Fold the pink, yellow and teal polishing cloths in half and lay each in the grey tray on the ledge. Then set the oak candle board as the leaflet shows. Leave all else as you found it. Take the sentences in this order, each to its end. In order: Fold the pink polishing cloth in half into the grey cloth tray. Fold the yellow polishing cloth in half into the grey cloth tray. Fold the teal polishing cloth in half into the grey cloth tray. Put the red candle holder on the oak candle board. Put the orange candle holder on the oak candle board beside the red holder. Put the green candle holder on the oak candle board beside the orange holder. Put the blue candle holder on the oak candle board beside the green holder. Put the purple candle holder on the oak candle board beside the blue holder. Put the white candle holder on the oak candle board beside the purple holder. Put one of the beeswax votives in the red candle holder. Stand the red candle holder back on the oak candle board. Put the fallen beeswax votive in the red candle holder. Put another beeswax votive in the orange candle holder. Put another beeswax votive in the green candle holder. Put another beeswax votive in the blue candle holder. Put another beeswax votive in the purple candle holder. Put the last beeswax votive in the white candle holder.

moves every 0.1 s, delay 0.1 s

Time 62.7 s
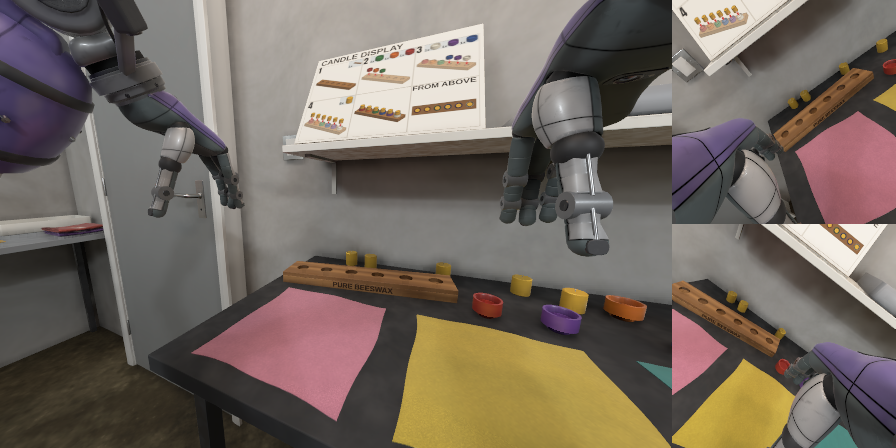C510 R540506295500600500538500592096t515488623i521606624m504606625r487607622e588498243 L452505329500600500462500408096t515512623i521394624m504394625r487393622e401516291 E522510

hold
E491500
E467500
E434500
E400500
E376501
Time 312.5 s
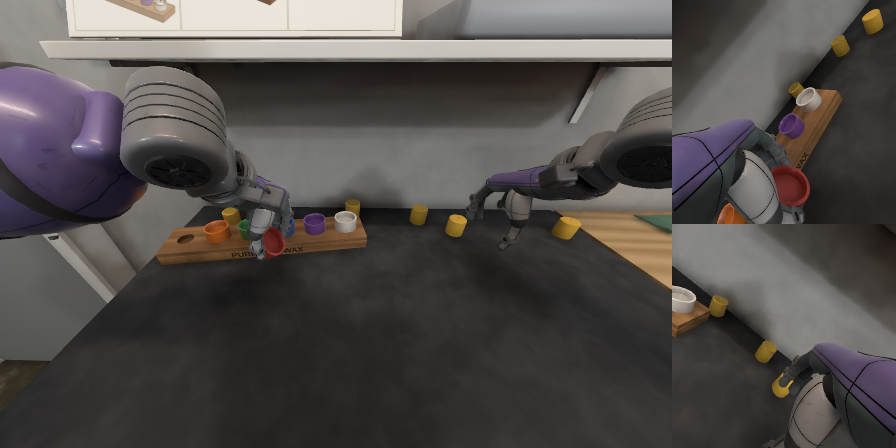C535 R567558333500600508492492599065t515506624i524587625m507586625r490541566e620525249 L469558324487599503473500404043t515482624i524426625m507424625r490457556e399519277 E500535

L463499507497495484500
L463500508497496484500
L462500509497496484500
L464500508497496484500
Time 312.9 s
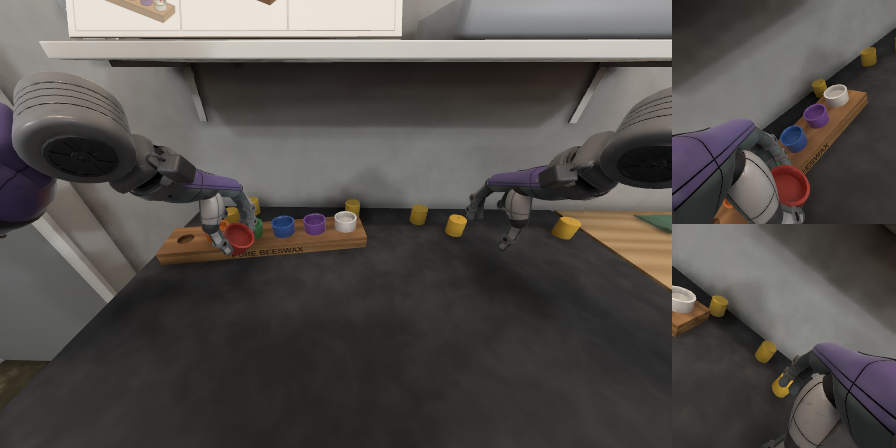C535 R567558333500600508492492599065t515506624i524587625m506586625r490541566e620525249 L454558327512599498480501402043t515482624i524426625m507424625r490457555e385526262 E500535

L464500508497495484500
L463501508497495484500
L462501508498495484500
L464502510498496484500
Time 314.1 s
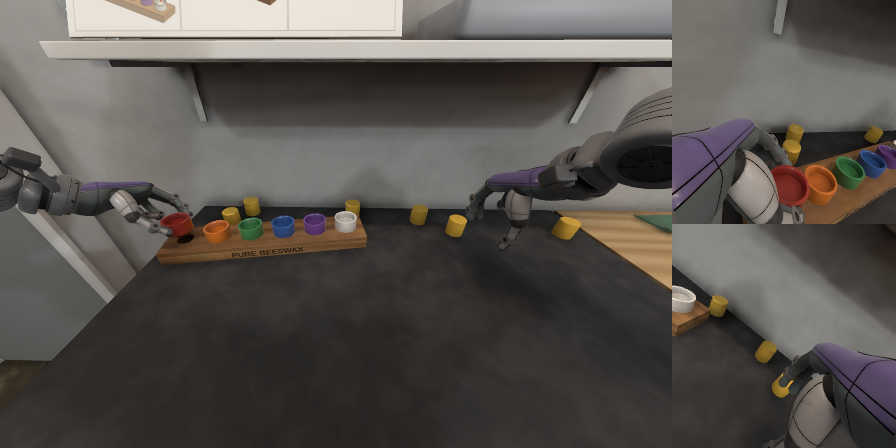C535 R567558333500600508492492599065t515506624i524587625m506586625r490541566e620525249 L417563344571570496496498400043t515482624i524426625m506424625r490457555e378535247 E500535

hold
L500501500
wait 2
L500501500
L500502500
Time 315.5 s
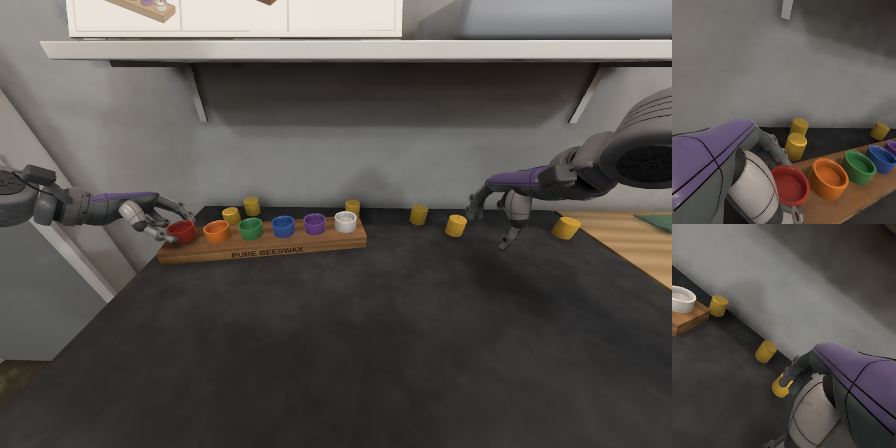C535 R567558333500600508492492599065t515506624i524587625m506586625r490541566e620525249 L417569345571570495496498400043t515482624i524426625m506424625r490457555e378537249 E500535

L500503500
L500503500
hold
hold
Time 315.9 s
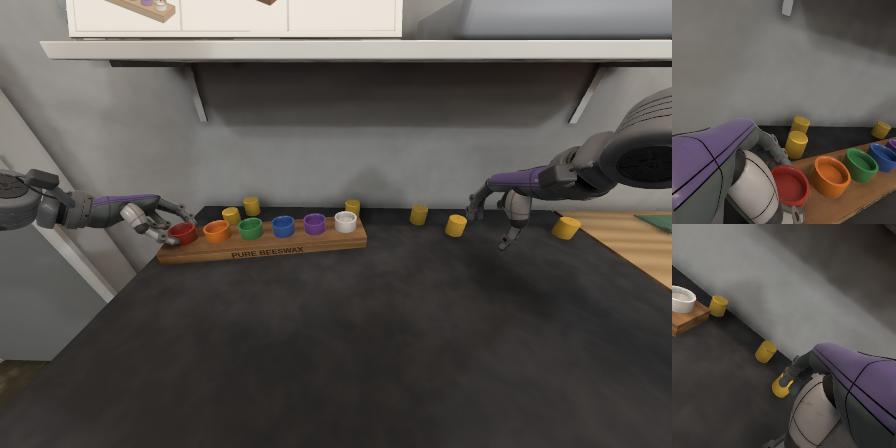C535 R567558333500600508492492599065t515506624i524587625m506586625r490541566e619525249 L417570345572570496496498400043t515483624i524426625m507424625r490457555e378537249 E500535

Lt502483497i499508499m499508498
Lt501494500i500503500m500503500
Lt500501500i500499500m500499500
Li500499500
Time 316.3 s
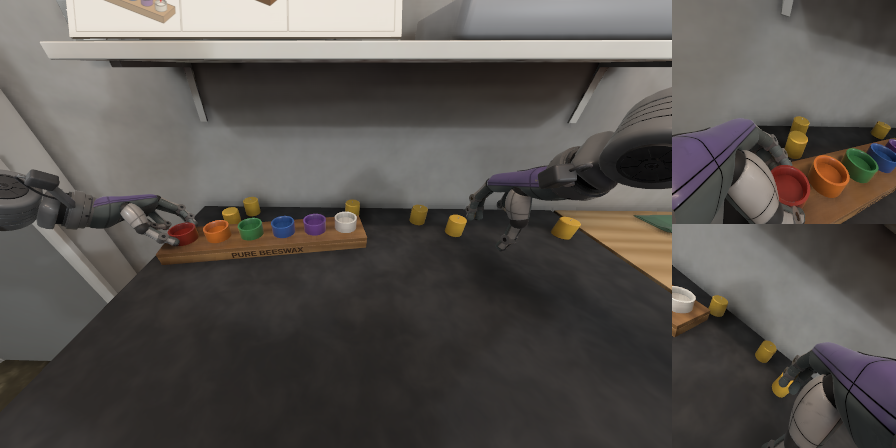C535 R567558333500600508492492599065t515506624i524587625m506586625r490541566e619525249 L417570345572570496496498400044t516484624i524425625m507424625r490457555e378537249 E500535

Lt500501500i500498500m500498500
Lt500501500i500497500m500497500
Lt500505500i500494500m500493500r500501502
Lt500510500i500489500m499486500r500501505
Li500490500m499484500r500501506
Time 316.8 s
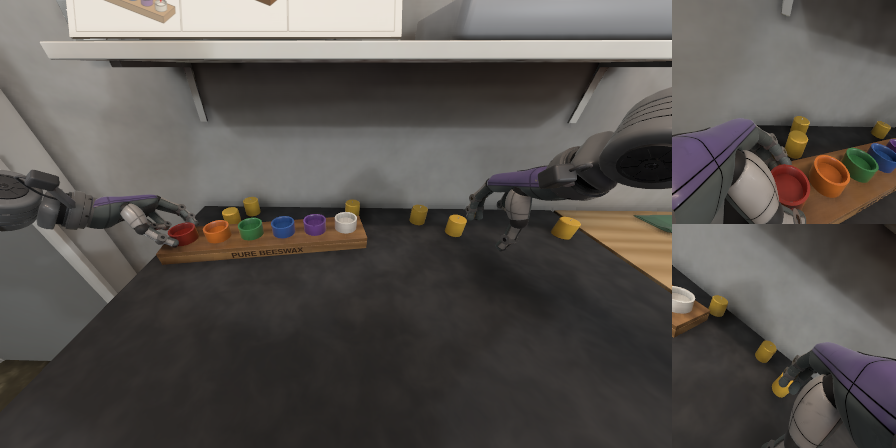C535 R567558333500600508492492599065t515506624i524587625m507586625r490541566e619525249 L417570345571570496496498400050t515486624i524421625m507422624r490457556e378537249 E500535

Lm498486501r500501505
Lt500502500m498490501r500501505
Lr500502504
Lm498496500r500501503
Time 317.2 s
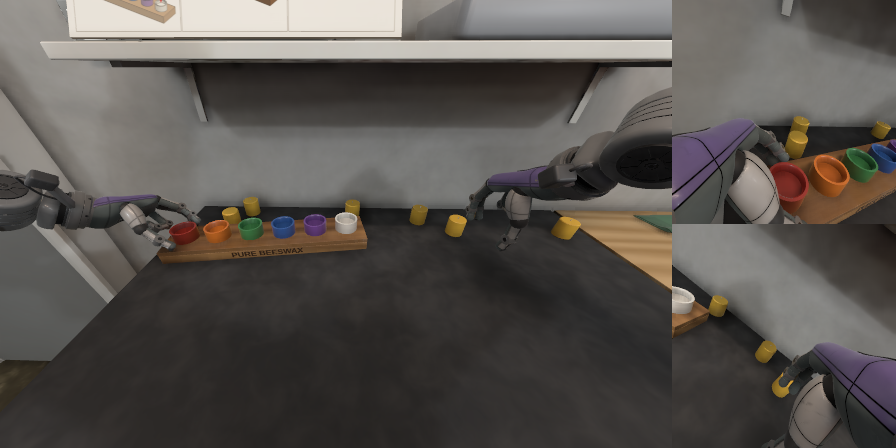C535 R567558333500600508492492599065t515506624i524587625m506586625r490541566e619525249 L417570345572570496496498400071t515495624i524412625m507407625r490459562e378537249 E500535

Lm498499500r500501502
hold
Lm498501501
Lm498502501
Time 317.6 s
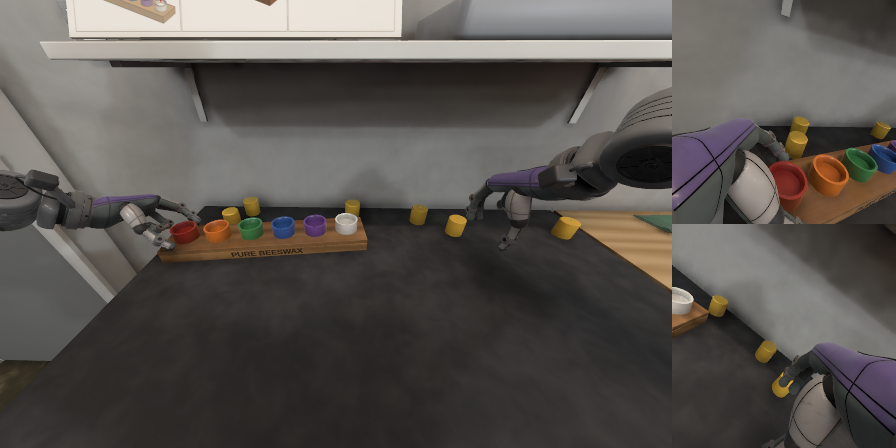C535 R567558333500600508492492599065t515506624i524587625m507586625r490541566e619525249 L417570345572570496496498400072t515495624i524412625m507405625r490460566e378537249 E500535

Lm498503501
Lm498504500
L500501500m498504500
L500499500m498504500
L500494500m498504500
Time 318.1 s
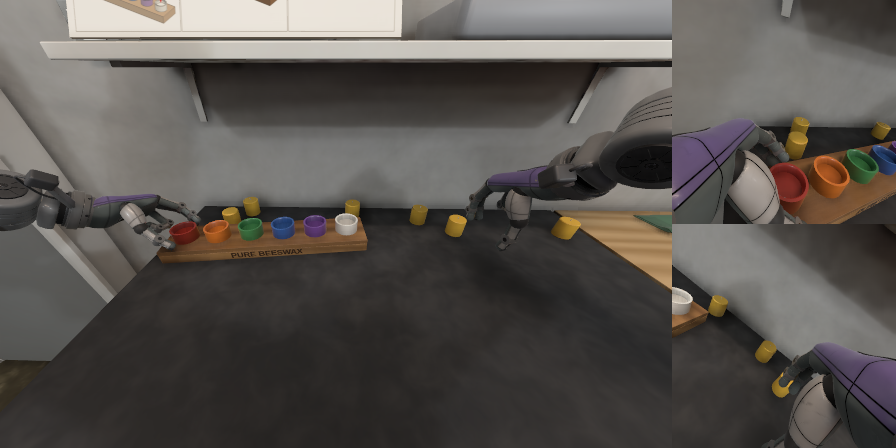C535 R567558333500600508492492599065t515506624i524587625m506586625r490541566e619525249 L417570345572570496496499400071t515495624i524412625m506408625r490460566e378537249 E500535

L500489500m499504500
L500485500m501502500
L500483500500500499500m502500500
L500483500
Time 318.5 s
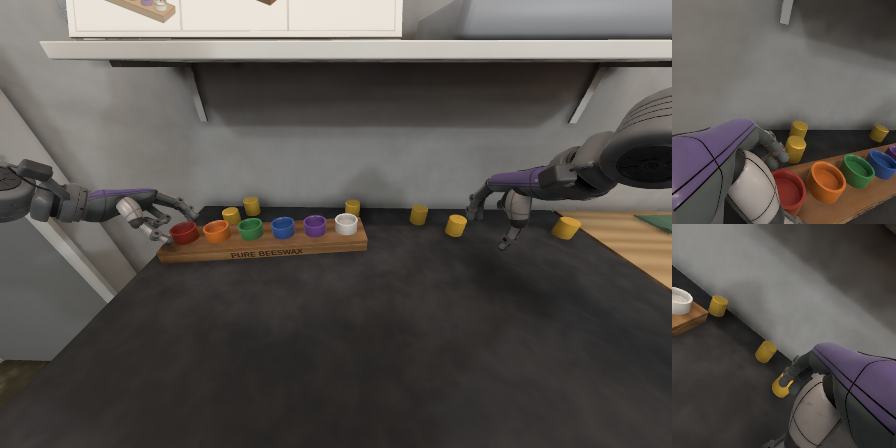C535 R567558333500600508492492599065t515506624i524587625m507586625r490541566e620525249 L417566345571570496496498400069t515495624i524412625m505412625r490460566e378536249 E500535

L500484500
L500488500
hold
hold
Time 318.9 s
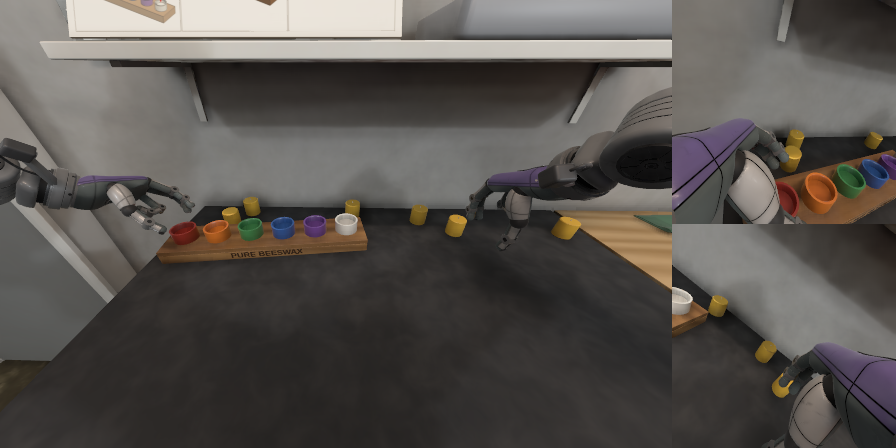C535 R567558333500600508492492599065t515506624i524587625m506586625r490541566e619525249 L417559345572569495496498400069t515495624i524412625m506412625r490460566e378535249 E500535

L500500500
hold
L501500500500500502500t500495500i499506500m500505500
L502500501501501505500t500490500e500493500
L503499502501502509500t500495500m500505500
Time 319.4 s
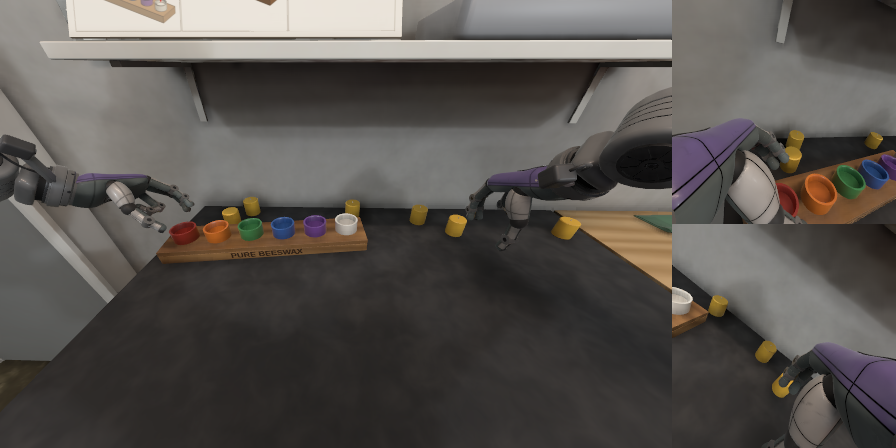C535 R567558333500600508492492599065t515506624i524587625m506586625r490541566e620525249 L417559345570572495495498400061t515491625i523416625m506415625r490460566e378534249 E500535

L504498502502503513500t500496500i500505500m500505500
L506498502502504516500t499500500i500501500m500501500
L506498503502504518500t500494500i500503500m500503500r500500499
L506498503503504518500t500498500r500499500
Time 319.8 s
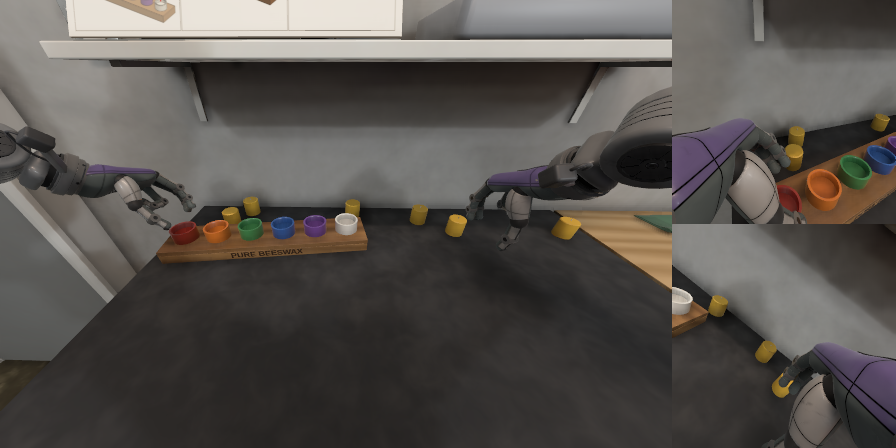C535 R567558333500600508492492599065t515506624i524587625m506586625r490541566e620525249 L418559346555583494491499400054t515488625i523419625m506418625r490460566e379531251 E500535

L506499502503504517500t500496500i500503500m500503500
L506499502502504517500t500501500i500501500m500501500r500500501
L506499502502504517500
L506499503503505516500t500501500
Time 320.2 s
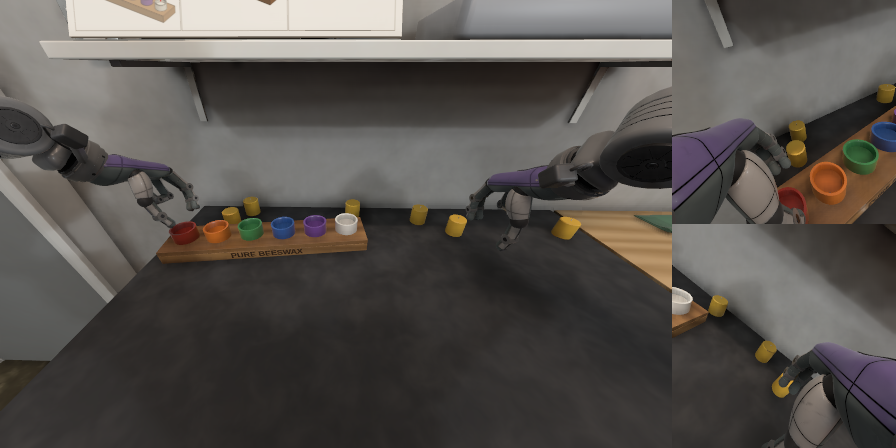C535 R567558333500600508492492599065t515506624i524587625m507586625r490541566e620525249 L420559347531595495485500401049t515485625i523421625m506421625r490460566e381529255 E500535

L506499504504506515500
L507499505505508515500
L507500505505510514500
L507500505506512512500
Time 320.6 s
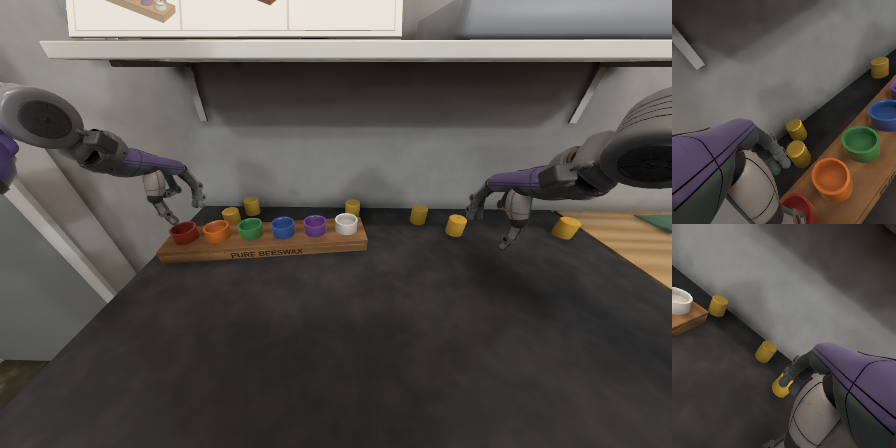C535 R567558333500600508492492599065t515506624i524587625m507586625r490541566e619525249 L422559349507600500473502404050t515486625i523421625m506421625r490460566e383527259 E500535

L507500505506512512500
L507500505506511512500
L507501505506511512500
L507501506506512512500
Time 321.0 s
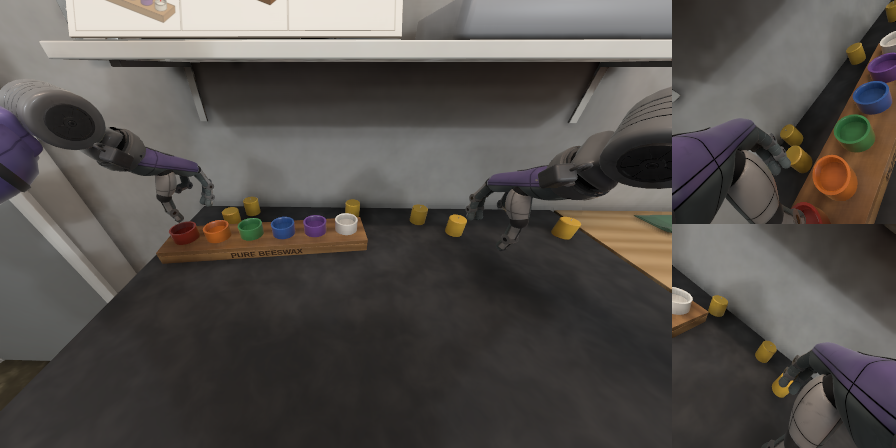C535 R567558333500600508492492599065t515506624i524587625m506586625r490541566e620525249 L424559351491599508458504409050t515486625i523421625m506421625r490460566e384527261 E500535

L507501505505512512500
L507500505505512512500e503496504
L507500505506511512500e503496504
L507501506506512511500e503498504
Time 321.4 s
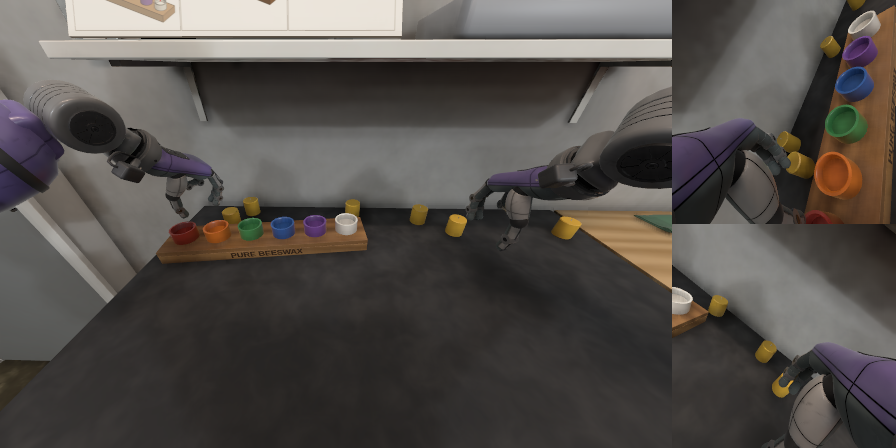C535 R567558333500600508492492599065t515506624i524587625m507586625r490541566e619525249 L426558354476595519443502418050t515486625i523421625m506421625r490460566e386526263 E500535

L506502506506513509500
L504502506505515506500
L504502507505516504500
L504502508505517503500
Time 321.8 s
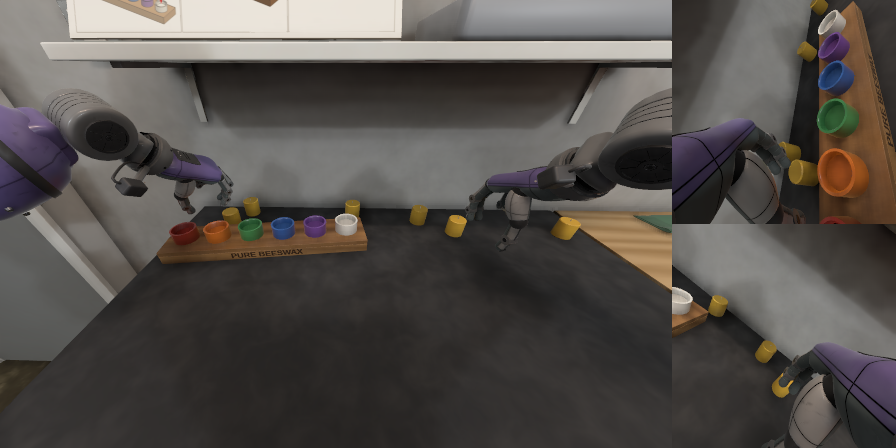C535 R567558333500600508492492599065t515506624i524587625m506586625r490541566e619525249 L428559357470590532427500431050t515486625i523421625m506421625r490460566e387526264 E500535

L504502508505517502500
L504502507504517502500
L503502507504517502500
L503502508505517503500
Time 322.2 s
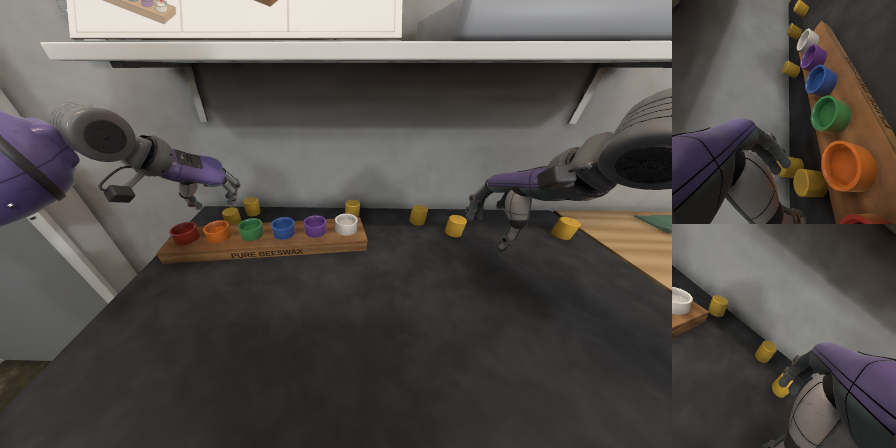C535 R567558333500600508492492599065t515506624i524587625m507586625r490541566e620525249 L430560361477586544412501452050t515486625i523421625m506421625r490460566e387528265 E500535

L504502508505517503500
L504505508504516502500
L503509509504515502500
L502512508503513501500e505505506
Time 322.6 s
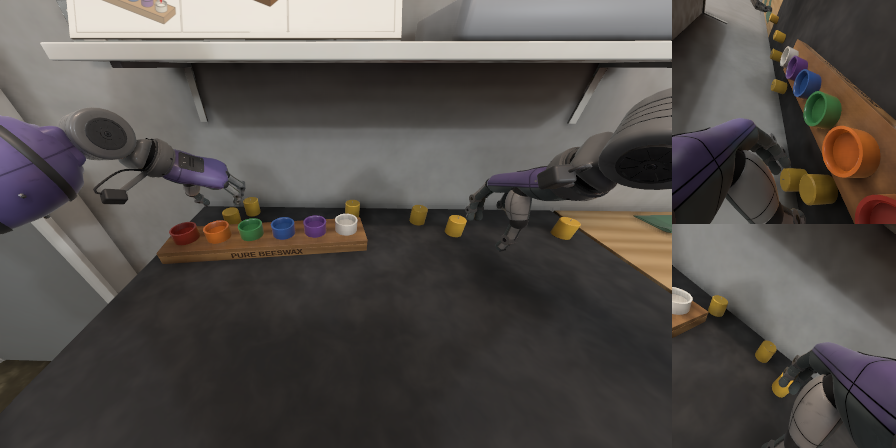C535 R567558333500600508492492599065t515506624i524587625m507586625r490541566e619525249 L432562365486583554403500474050t515486625i523421625m506421625r490460566e388531267 E500535

L502512507502510501500
L501508505501506501500
L501505502
hold
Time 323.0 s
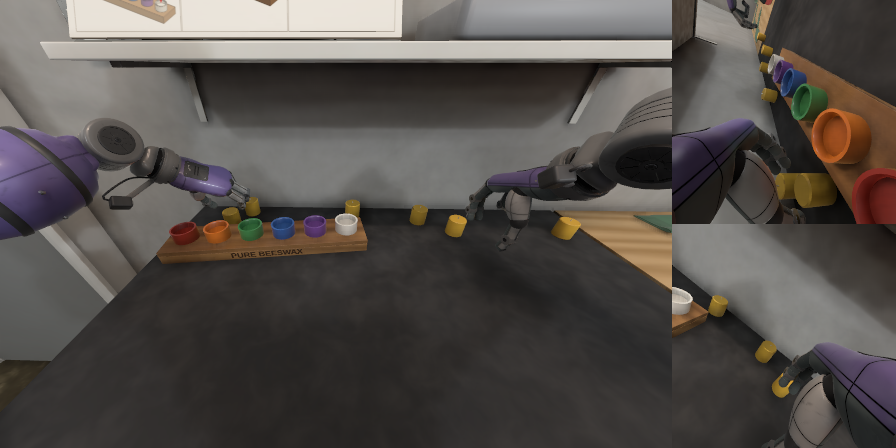C535 R567558333500600508492492599065t515506624i524587625m506586625r490541566e619525249 L433566368492581558401500487050t515486625i523421625m506421625r490460566e391533270 E500535

hold
L500503500
L500506500
L499511500
L499513500
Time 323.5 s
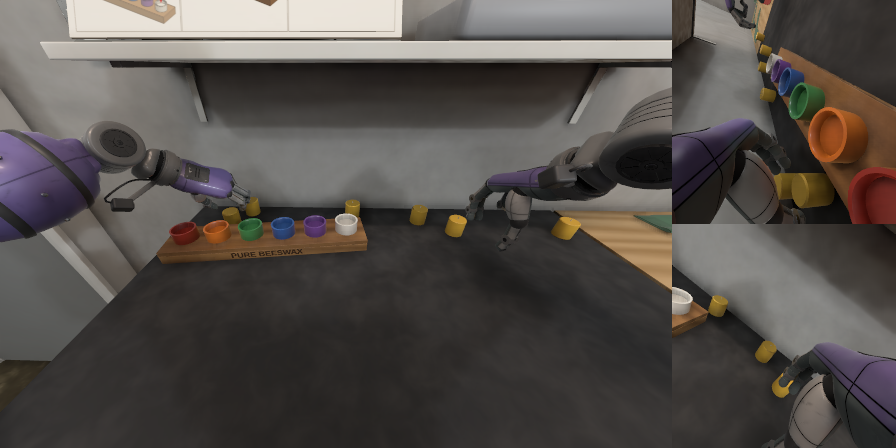C535 R567558333500600508492492599065t515506624i524587625m506586625r490541566e619525249 L433567368492581558401499487050t515486625i523421625m506421625r490460566e391534270 E500535

L499515499
L500514499
L500510500
L500506500
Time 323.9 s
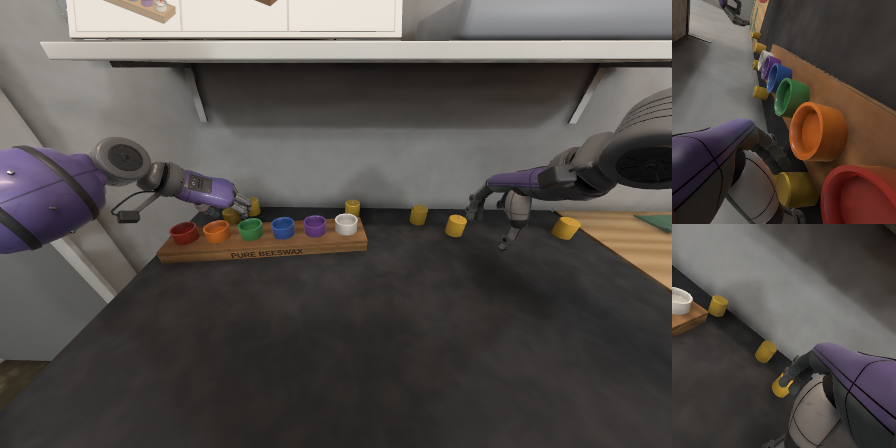C535 R567558333500600508492492599065t515506624i524587625m506586625r490541566e620525249 L433573367492581558401499487050t515486625i523421625m506421625r490460566e390536269 E500535

L500503500
hold
hold
Lt500497500i500503500m500503500
Lt500495500i500505500m500505500
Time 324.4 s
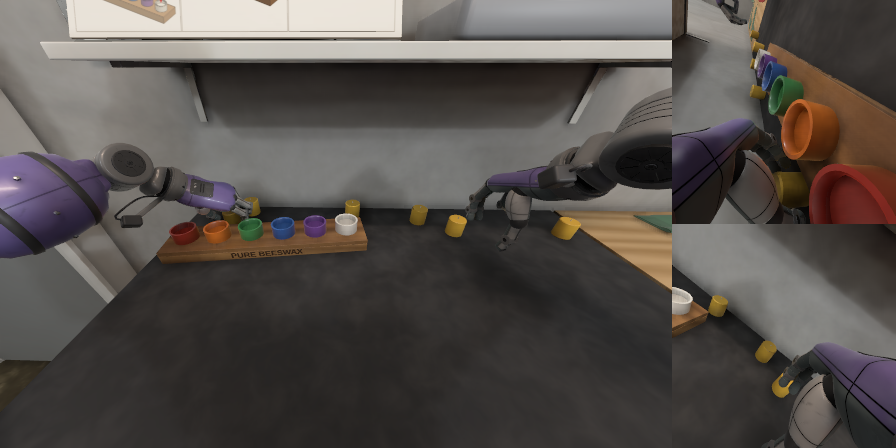C535 R567558333500600508492492599065t515506624i524587625m506586625r490541566e619525249 L433575367492581558401499487049t515485625i523422625m506421625r490460566e391537269 E500535

Lm500505500
Lt500495500i500505500m500505500
Lt500495500i500505500m500505500
Li500505500m500505500
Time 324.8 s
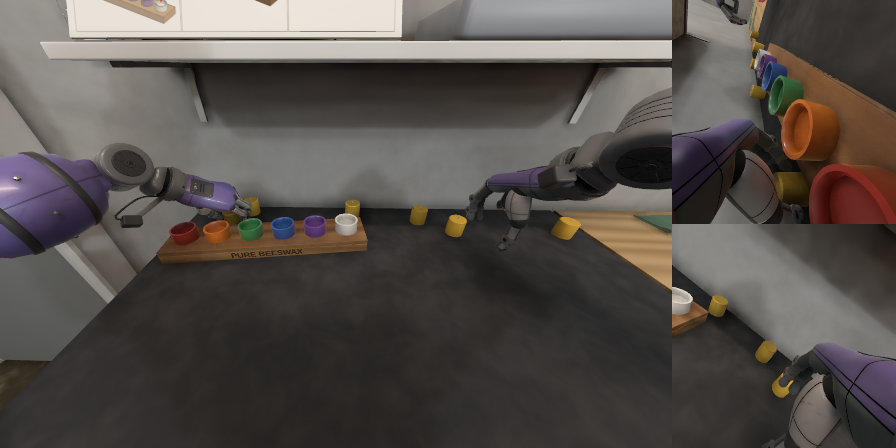C535 R567558333500600508492492599065t515506624i524587625m507586625r490541566e620525249 L433575367492581558401499487038t515480625i523427625m506427625r490460566e391537269 E500535

Lt500495500i500505500m500505500
Lt500500499i500502500m500500499
Lt500494499m500502499r500500499
Lt501488497i500504499m500505498r500500497
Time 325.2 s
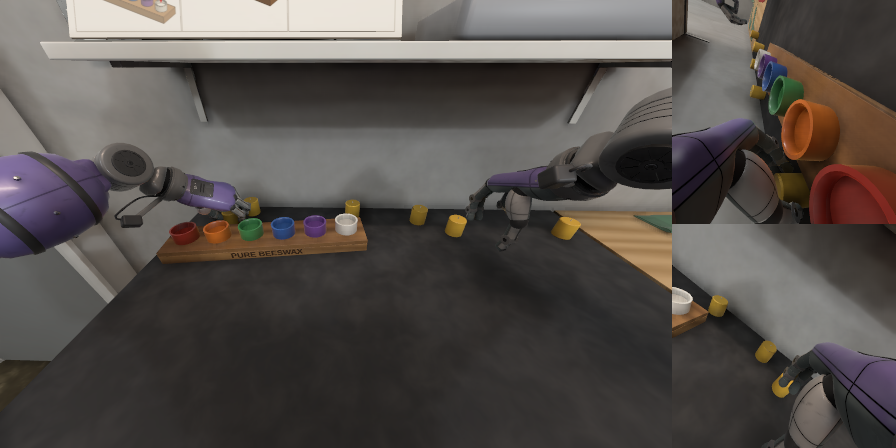C535 R567558333500600508492492599065t515506624i524587625m506586625r490541566e620525249 L433575367492581558401499487034t515479625i523431626m506429625r490460566e391537269 E500535

Lt501484496i499506498m500507498
Lt501485497r500500497
Li499507498m500508498r500500497
Lr500500497
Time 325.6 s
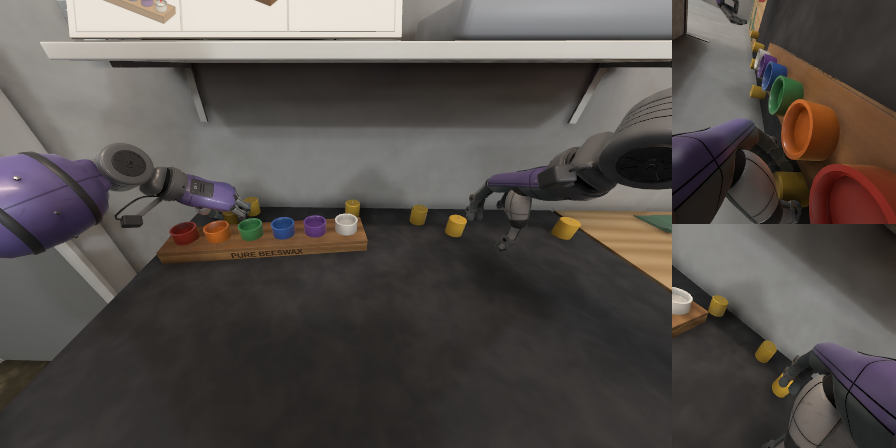C535 R567558333500600508492492599065t515506624i524587625m506586625r490541566e620525249 L433575367492581558401499487032t515477624i523431625m506429625r490460563e391537269 E500535

Lr500500497
L500499500r500500497
L500491500
L500480500r500499497
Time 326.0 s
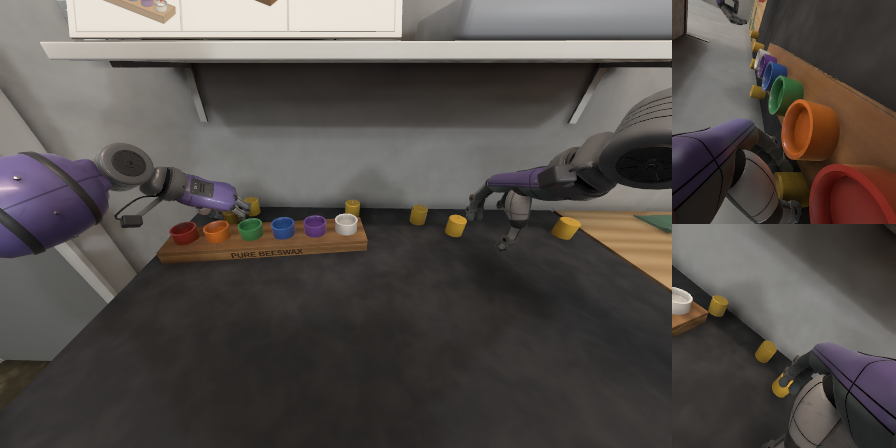C535 R567558333500600508492492599065t515506624i524587625m506586625r490541566e620525249 L433574367492581558401499487032t515477624i524431625m507430625r490460559e391537269 E500535

L500466500
L501459499500499499500e501482503
L502464492498494499500r500499499e496482495
L503476483495489498500e492485490
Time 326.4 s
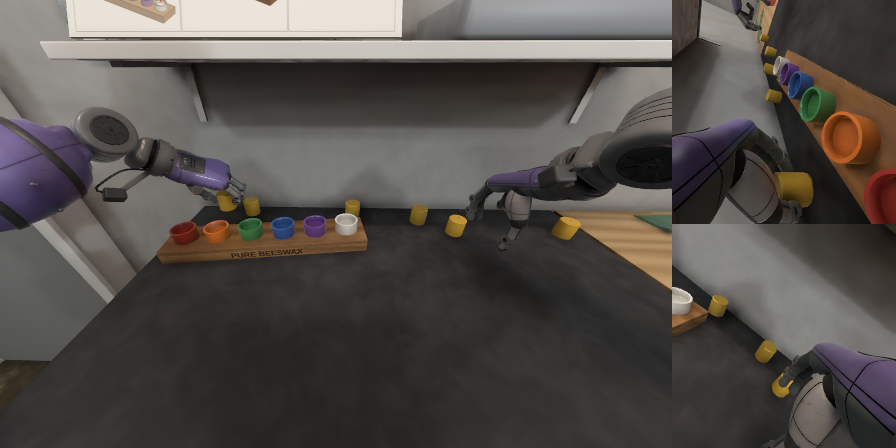C535 R567558333500600508492492599065t515506624i524587625m506586625r490541566e619525249 L433558366491582557401500483032t515477624i524431625m507430625r490459557e390530269 E500535

L504487478494486498500
L505495477494484498500r499499499
L506499476493484497500
L505498476493484497500
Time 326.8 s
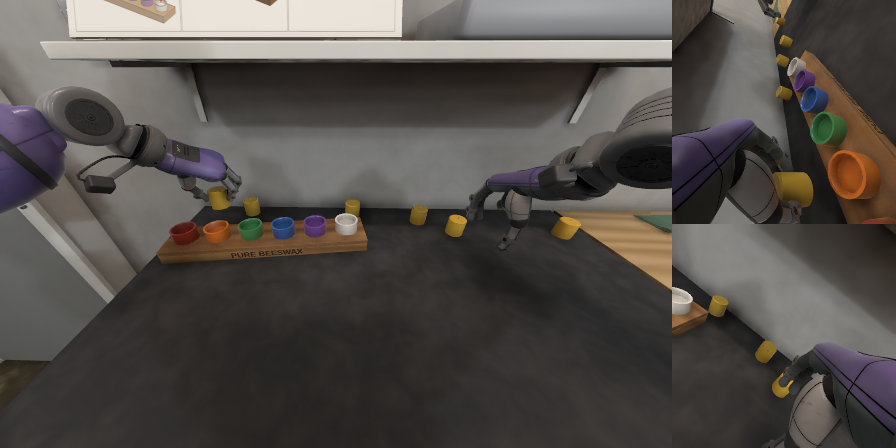C535 R567558333500600508492492599065t515506624i524587625m506586625r490541566e620525249 L435555357483586548406501465032t515477624i524431625m507430625r490457556e387527265 E500535

L505499476493484497500
L507498476493484496500
L511500478491486494500
L515500480490489492500
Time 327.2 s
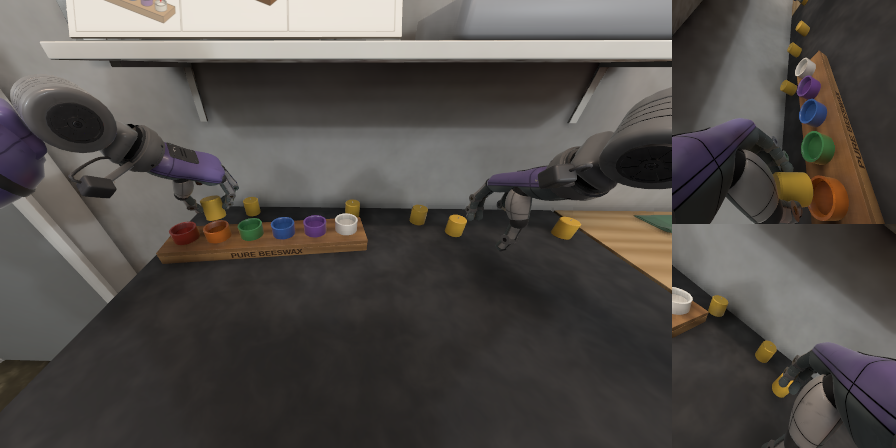C535 R567558333500600508492492599065t515506624i524587625m506586625r490541566e620525249 L437555347478591534417501444032t515477624i524431625m507430625r489457555e384525260 E500535

L518501481489491490500
L520501482489492489500e500496500
L521502482489492488500
L520502483489492488500
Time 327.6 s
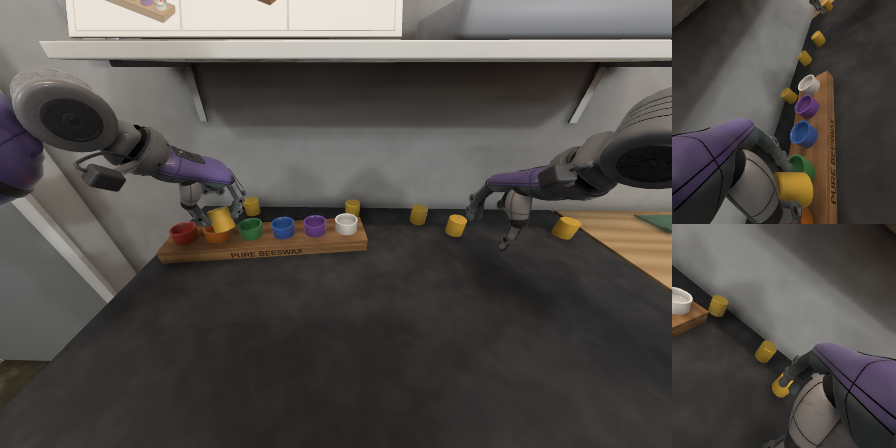C535 R567558333500600508492492599065t515506624i524587625m506586625r490541566e620525249 L445555338489598517426503433032t515477624i524431625m507430625r489457555e384524260 E500535

L520502483489492488500
L520502482490492489500
L520502482490492489500
L520502482489492488500
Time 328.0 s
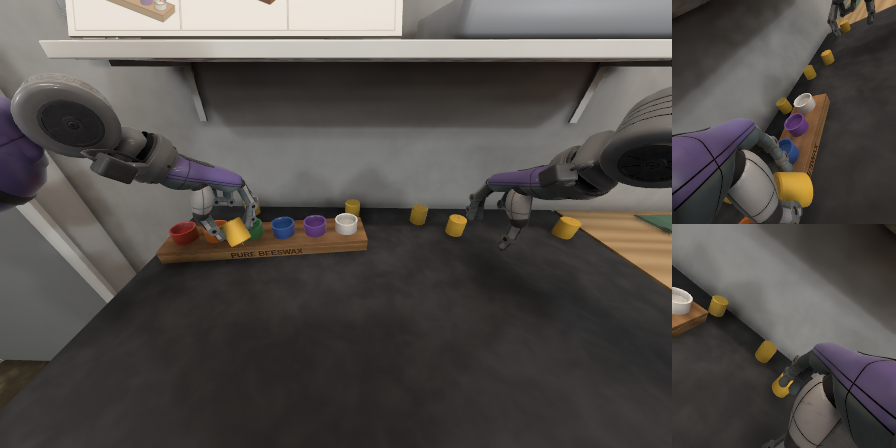C535 R567558333500600508492492599065t515506624i524587625m507586625r490541566e620525249 L455556330504600501435504424032t515477624i524431625m507430625r489457555e384524260 E500535

L520503482489492488500
L519503483489492489500
L521503483489492488500
L523504485490493487500
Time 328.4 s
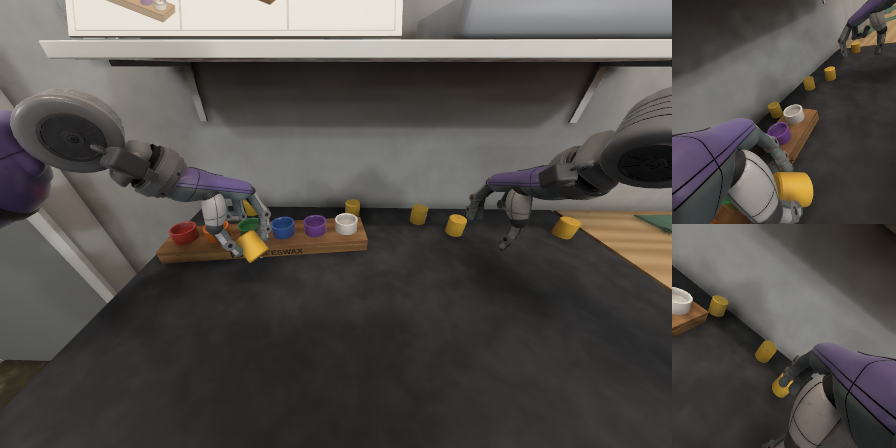C535 R567558333500600508492492599065t515506624i524587625m507586625r490541566e620525249 L464557322522597487445501416032t515477624i524431625m507430625r489457555e384526260 E500535

L528507489491495486500e502503503
L531509494491497485500
L533510496491498485500
L534511496492497484500
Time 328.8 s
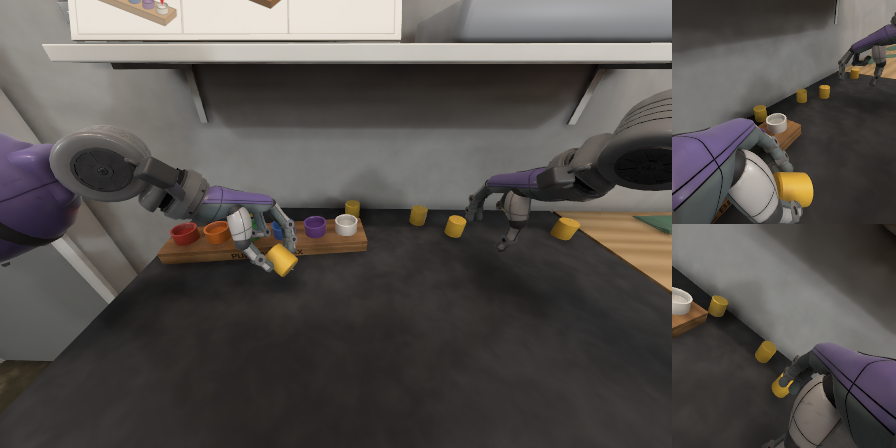C535 R567559333500600508492492599065t515506624i524587625m506586625r490541566e619525249 L477561317543587476451500413032t515477624i524431625m507430625r489457555e385528262 E500535

L534510497493497484500
L535510496492497484500
L534510496492498485500
L533512496492498486500e509512512
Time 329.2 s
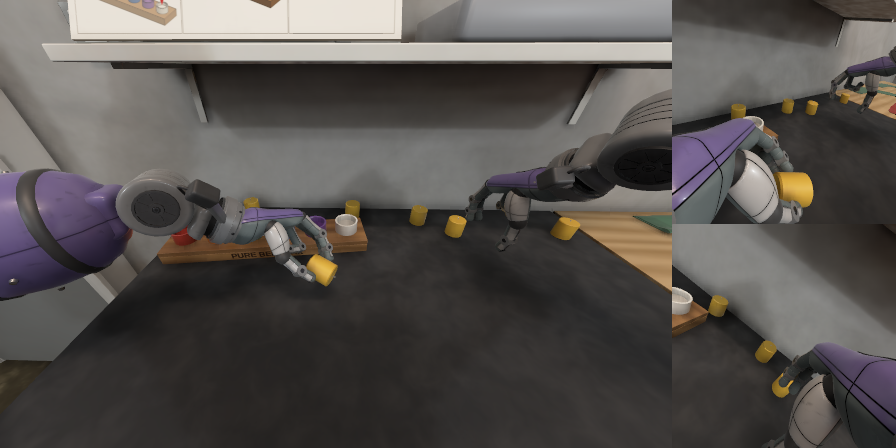C535 R567559333500600508492492599065t515506624i524587625m506586625r490541566e619525249 L493565315562572469455500411032t515477624i524431625m507430625r489457555e388535267 E500535

L529518497493498488500e511514512
L523523498496498491500
L514522499498499495500
L507518499
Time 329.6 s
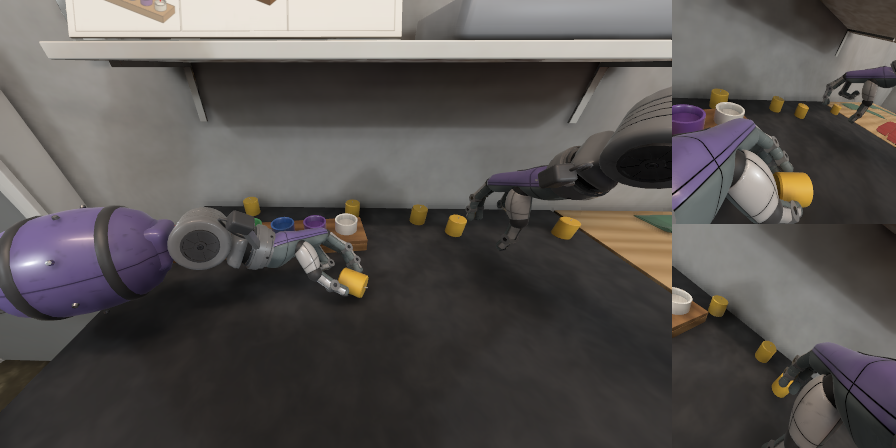C535 R567558333500600508492492599065t515506624i524587625m506586625r490541566e619525249 L504572314573558465457499410032t515477624i524431625m507430625r489457555e393541271 E500535

L503510499
hold
hold
hold
L499501501
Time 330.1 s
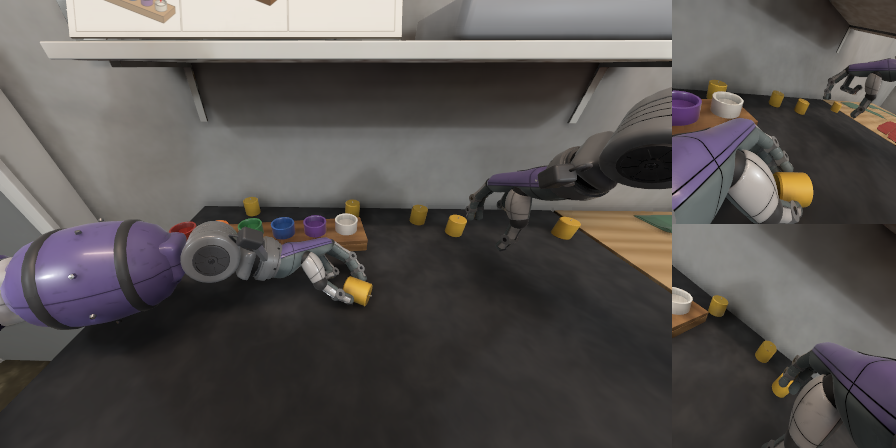C535 R567558333500600508492492599065t515506624i524587625m507586625r490541566e620525249 L506575314573558464457499410032t515477624i524431625m507430625r489457555e394544272 E500535

L499503501
L500504500
L500503500
hold
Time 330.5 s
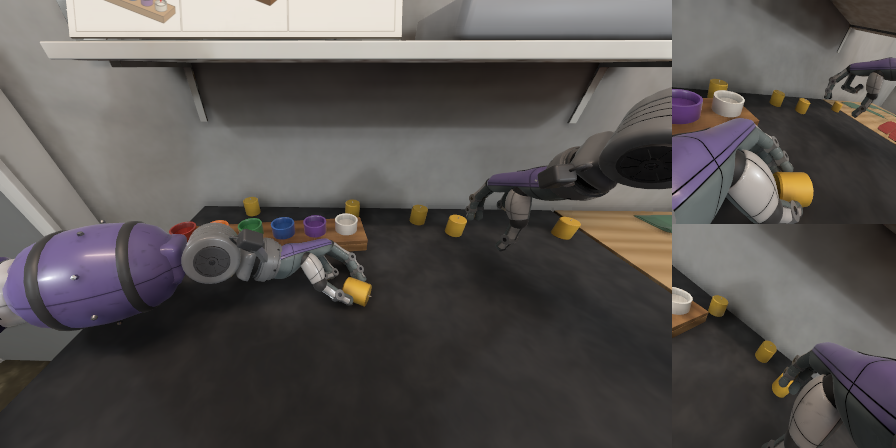C535 R567558333500600508492492599065t515506624i524587625m506586625r490541566e620525249 L505576314574558465457500410032t516477624i524431625m507430625r489457555e394544272 E500535

L500503500
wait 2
Lt500489498i499505499m499506498
Lt500496500i500502500m500502500
Lt500501500i500499500m500499500
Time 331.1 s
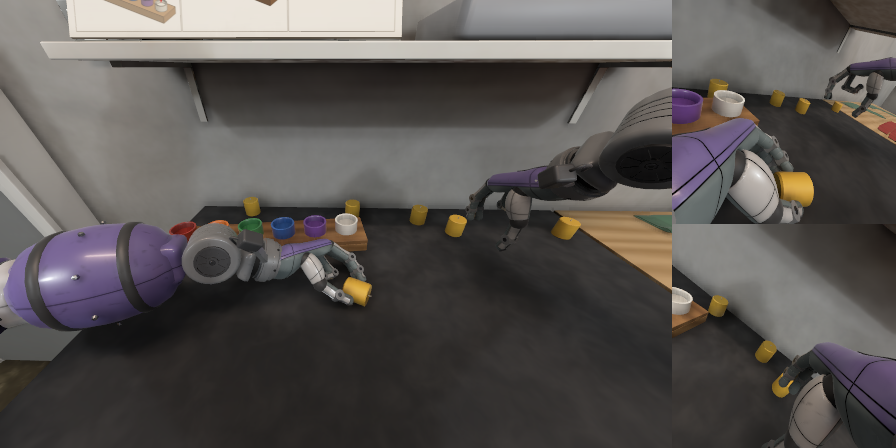C535 R567558333500600508492492599065t515506624i524587625m506586625r490541566e620525249 L505576314574558465457500410032t516477624i524431625m506430625r489457555e394544272 E500535

Lt500501500i500499500
Lt500502500i500498500m500498500
Lt500502500i500498500m500497500
Lt499505500i500494500m500494500r500501502
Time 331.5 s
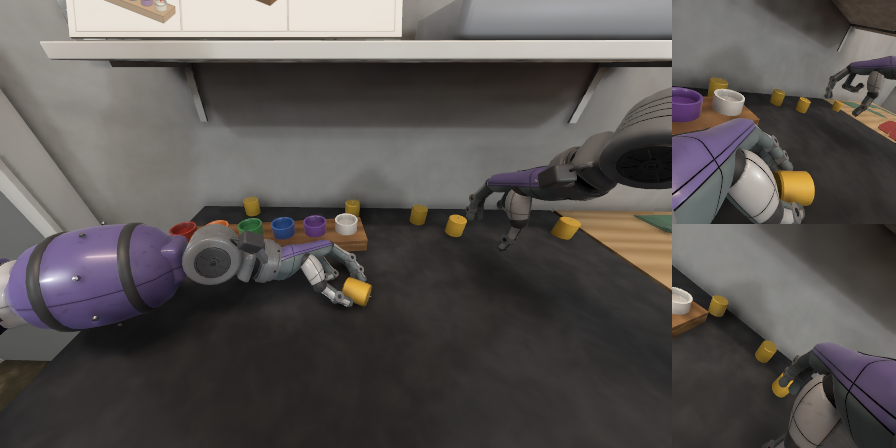C535 R567558333500600508492492599065t515506624i524587625m507586625r490541566e620525249 L505577314573558464457499410036t517480625i524429625m507428625r489457555e394544272 E500535

Lt499509500i500490500m500490500r500501505
Lr501502508
Lt499505500r501502507
Lr500501505
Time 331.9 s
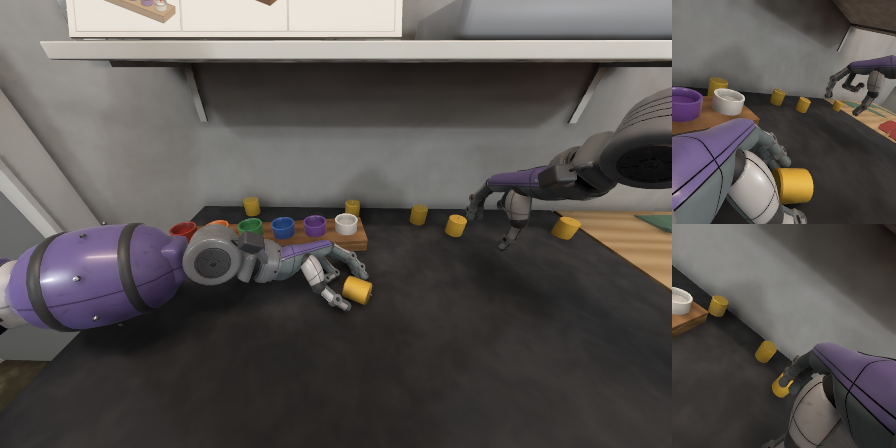C535 R567558333500600508492492599065t515506624i524587625m506586625r490541566e620525249 L505577314573558464457499410055t515488625i524419625m507418625r490459563e394544272 E500535

Lr500500503
hold
hold
L501499499502499503500
L502498499503499506500t500499500
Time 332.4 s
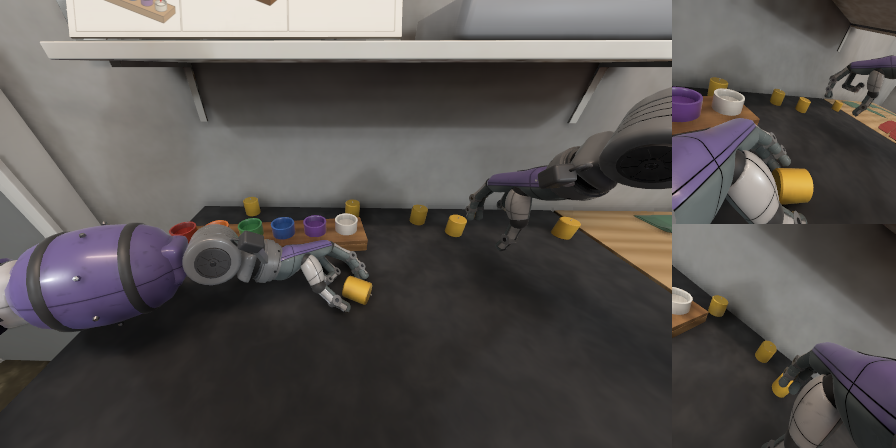C535 R567558333500600508492492599065t515506624i524587625m507586625r490541566e620525249 L505577314573558464457499410056t515489625i524419625m507418625r490459566e394544272 E500535

L503497499505500510500
L503497499506500514500
L504497499507500515500e510483512
L504497499508500516500e512482513
